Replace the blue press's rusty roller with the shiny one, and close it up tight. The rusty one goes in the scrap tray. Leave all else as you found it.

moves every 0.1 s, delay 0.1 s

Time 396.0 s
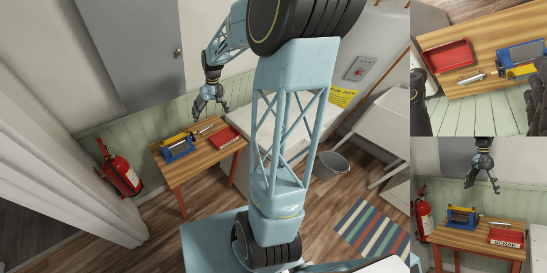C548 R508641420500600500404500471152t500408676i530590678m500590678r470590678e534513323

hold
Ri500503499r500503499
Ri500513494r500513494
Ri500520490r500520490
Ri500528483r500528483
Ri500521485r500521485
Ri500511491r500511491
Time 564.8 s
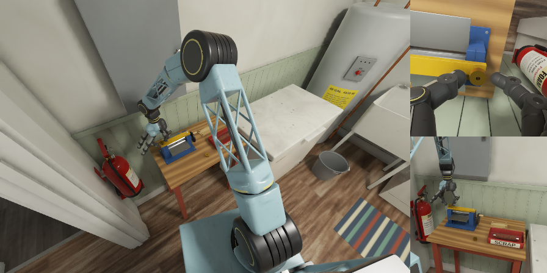C548 R432691409500600500435500424037t500469676i530624657m500529678r470624657e506545361

R500501500500453500500
R500500501500452500500
R500500500499452500500
R500500499499453500500
R500501500500454500500
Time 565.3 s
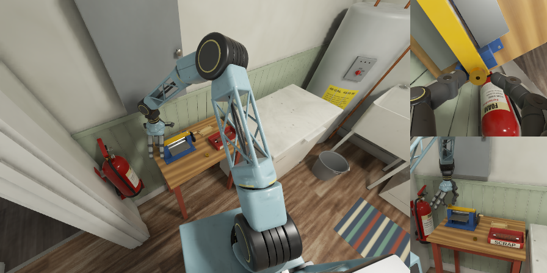C548 R432691409500600500521500402037t500469676i530624657m500529678r470624657e515551369

R500501500500454500500t500503500m500496500
R500500500500454500500t500505500m500494500
R500500500500459500500
R501500500500476500500t500505500m500494500
R500501500500492500500t500505500m500494500
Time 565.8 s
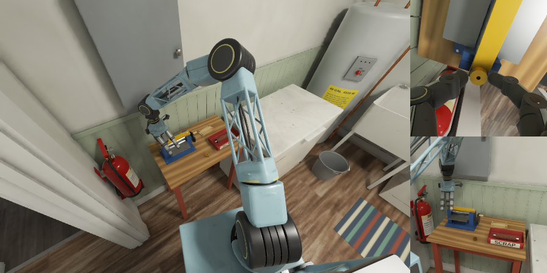C548 R431691409500600500586500448027t500473676i530624657m500524678r470624657e522557375

Rt500499500m500498500
Rt500503499i500498501m500493497r500499502
R500500499500505500500t500508497i500493506m500486494r500495505
R500500500500521500500t500510497i500493506m500484494r500493506
R499499500500538500500t500509497i500492506m500486495r500493506
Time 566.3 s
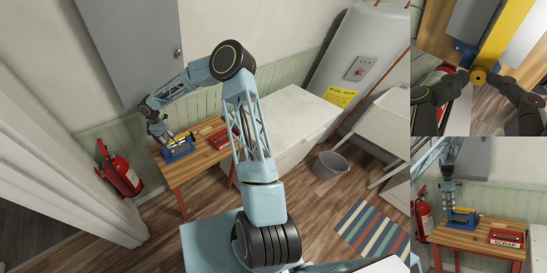C548 R432691409500600500583500445023t500475675i530621660m500521678r470622659e521556374

R500499500500545500500t500509497i500492506m500485495r500492506
R500499500500546500500t500510497i500492506m500483494r500492506
R500499500500547500500i500492505r500492506
R500499500501547500500t500511497i500492505r500492505
R500499500501547500500i500492505r500493504
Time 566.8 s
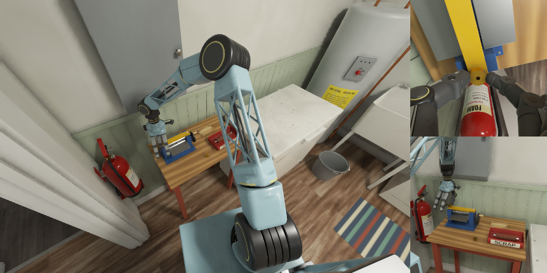C548 R432691409500600500512500401022t500475675i530608669m500521678r470610669e512549367

R500499501500548500500t500511496i500492505
R500499501500549500500i500492504r500494503
R500499500500549500500i500495502r500494503
R500499500500549500500i500497501m500482493r500494503
R500499500500549500500i500497501r500495502
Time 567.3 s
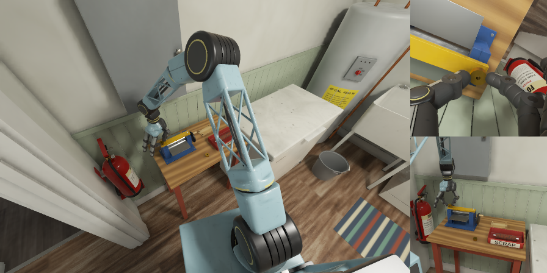C548 R432691409500600500428500431022t500476675i530597675m500521678r470600674e502545359

R500499500500549500500
R501499500501549500500r500496501
R501499500501549500500
R501499500500549500500
R501499500500549500500
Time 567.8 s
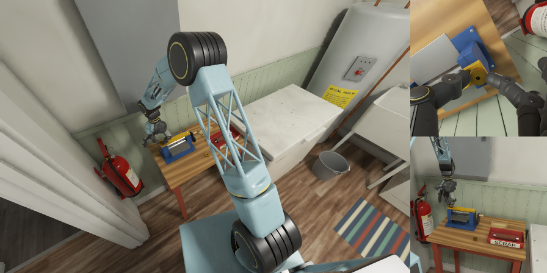C548 R432691410500600500402500518022t500476675i530595676m500521678r470594676e493542351

R501499500500549500500
R501499500500549500500
R501499499500549500500
R501499499500549500500
R501499499500549500500
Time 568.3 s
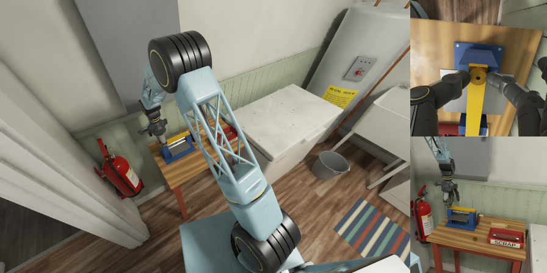C548 R432691410500600500456500590022t500476675i530595676m500521678r470594676e483541343

R501499499500549500500e479502483
R500499499500549500500
R500499499500548500500
R500499499500537500500
R500499499500518500500
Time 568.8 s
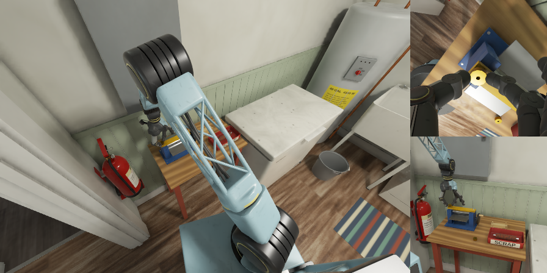C548 R433691410500600500545500589022t500476675i530595676m500521678r470594676e474542335

hold
hold
R500500499500507499500t500513495i500501500m500478491r500502500
R500500499500514499500t500521491i500503499m500466483r500504499
R500499499500517500500t500526488i500501499m500460478r500502499
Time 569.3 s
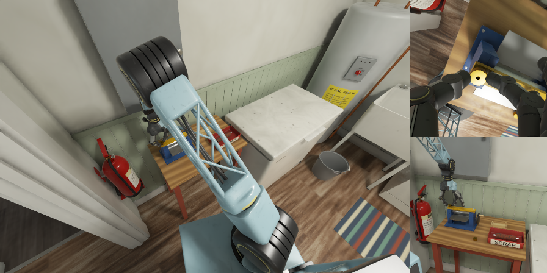C548 R433691410500600500559500581021t500476675i530596676m500521678r470596676e472543333

R500499499500518500500i500499500m500459478r500499500
R501500499500518500500t500525489
R501500499500518500500i500499501r500499501
R501499499500518500500r500499501
R500500499500518500500
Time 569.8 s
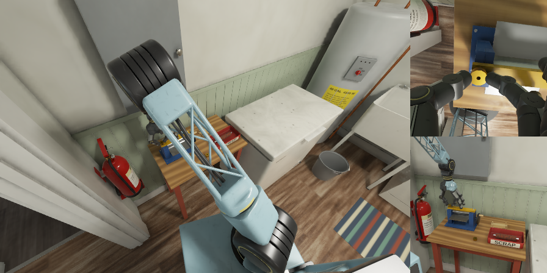C548 R433691410500600500582500557020t500478674i530596676m500521678r470596676e469544331

R500500499500518500500
R500500499500518500500
R500500499500518499500
R500500499500518499500
R500500499500518500500
